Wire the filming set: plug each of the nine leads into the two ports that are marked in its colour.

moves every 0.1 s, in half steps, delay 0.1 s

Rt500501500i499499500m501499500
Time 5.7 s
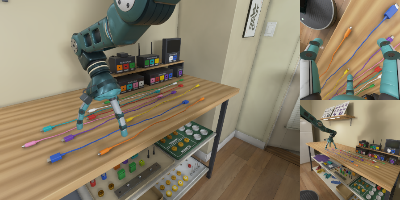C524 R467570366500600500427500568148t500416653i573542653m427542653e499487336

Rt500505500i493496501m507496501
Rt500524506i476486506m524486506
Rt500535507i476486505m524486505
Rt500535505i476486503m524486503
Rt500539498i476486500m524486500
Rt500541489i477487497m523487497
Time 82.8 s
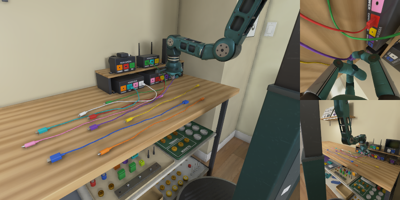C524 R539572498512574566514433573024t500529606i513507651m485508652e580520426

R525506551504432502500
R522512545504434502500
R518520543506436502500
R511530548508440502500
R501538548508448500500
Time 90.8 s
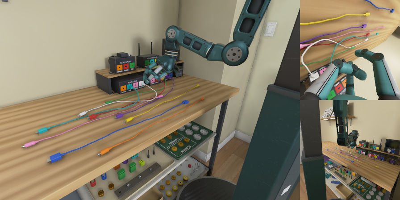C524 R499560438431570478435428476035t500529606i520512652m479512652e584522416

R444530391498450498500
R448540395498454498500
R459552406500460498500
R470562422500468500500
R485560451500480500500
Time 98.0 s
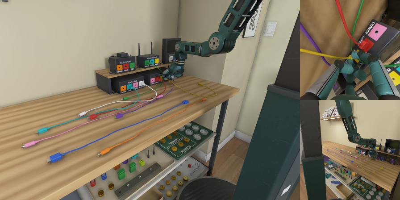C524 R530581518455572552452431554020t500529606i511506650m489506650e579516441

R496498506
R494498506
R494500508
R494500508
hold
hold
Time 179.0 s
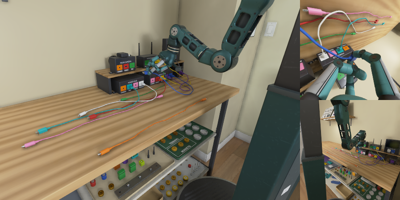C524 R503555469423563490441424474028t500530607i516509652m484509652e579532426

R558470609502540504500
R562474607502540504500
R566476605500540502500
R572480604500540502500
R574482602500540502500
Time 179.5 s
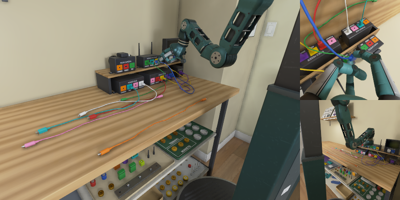C524 R519548499423561519438422496028t500530607i516509652m484509652e581530435

R577486600498540502500
R581490596496540500500
R585492594496540500500
R587496593494540500500
R587504593490540499500
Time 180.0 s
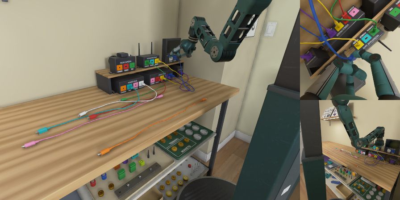C524 R541545526433560543442421520028t500530607i516509652m484509652e585526446

R585510592488540499500
R571522586486538499500
R552532577484532497500
R519530559486520497500
R490524541490510499500
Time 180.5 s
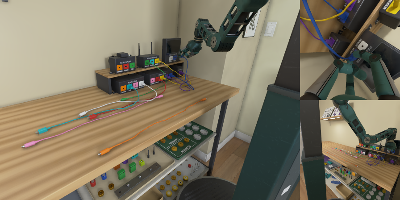C524 R560550549450568554452426548027t500530607i516509652m484509652e589517462

R483516521494506498500
R488506509
R496500502
hold
hold
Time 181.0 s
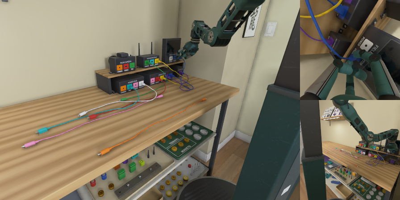C524 R557553554453570553453429552028t500530607i516509652m484509652e587511468

hold
hold
R496502504498498498500
R492504508
R493502510
R494500508
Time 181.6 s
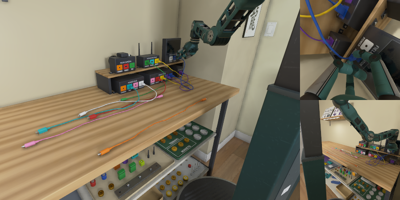C524 R556554554453571552452430552028t500530607i516509652m484509652e586510469

R492498508
R492500508
R492500508
R491498511
hold
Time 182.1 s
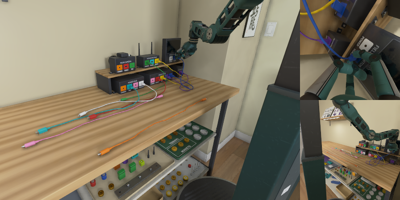C524 R555554556453571552452430552027t500530607i515509651m484509652e585508471

R492500508
R492502506
hold
hold
hold
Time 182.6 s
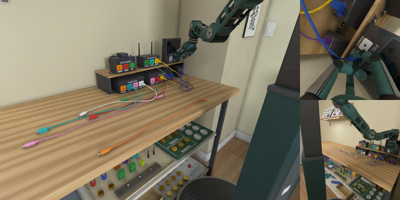C524 R555554557453571552452430552027t500530607i515509651m484509652e585507472

R490500509494502496500
R489496511489502491500
R489494513491498490500
R493500512498492498500
R495512510517492517500
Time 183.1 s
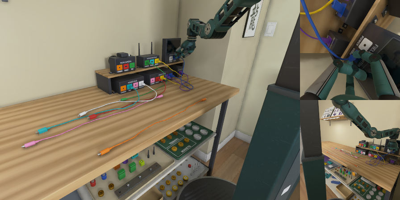C524 R554553557456576548448435556027t500530607i515509651m484509652e583503475

R492520508534498530500
R488516503527510525500
R486502503511518509500
R484492507483514485500
R485484511464504470500
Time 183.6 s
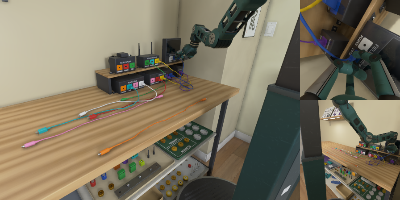C524 R554555557450562561461422548027t500530607i514508651m483510652e587513466

R489484515473490475500
R495496516492482492500
R497512512517484517500
R494516506536494532500
R490512503529510526500
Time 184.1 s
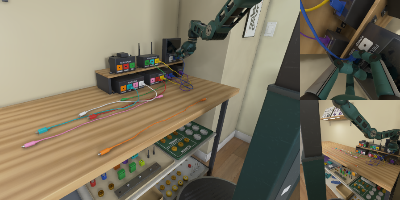C524 R554554558449569552452427550027t500530607i515508651m483510652e584504474

R486504503511518509500
R486498507494510492500
R491494511483496485500
R493494510485494489500
hold
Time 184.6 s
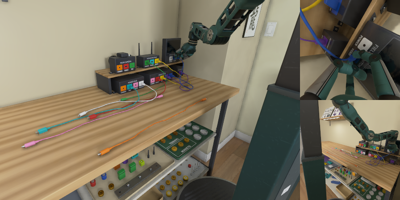C524 R554554558452568556456426551027t500530607i514508650m483510652e585509470

hold
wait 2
Ri499499498m500500499
Ri509505498m490506500
Ri509505498m489506499
Ri509505498m489507499
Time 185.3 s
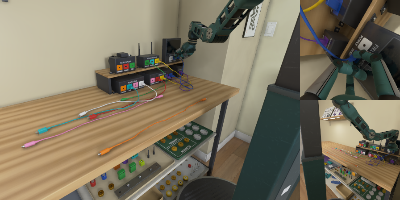C524 R553554558452569555455427552031t500530607i516509649m481511651e585507471

Ri506503502m498501501
Ri501501503m504498501
Ri498499504
Rm504497501
hold
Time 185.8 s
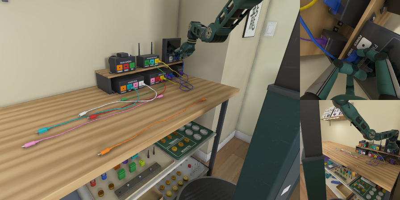C524 R553554559452569555455427552041t500530607i524514651m476514652e584507472

hold
hold
hold
R516476491508502502500
R523452479514508503500
